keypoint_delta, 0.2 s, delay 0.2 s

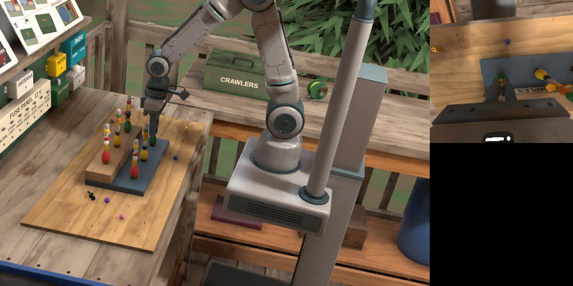R -88 779 1446, 0 100 -1, -16 -1 -99, 12. Base. Camera 865, 7 48 87, 99 -14 0

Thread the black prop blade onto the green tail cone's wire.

R500498501504500517498499482 B500500500
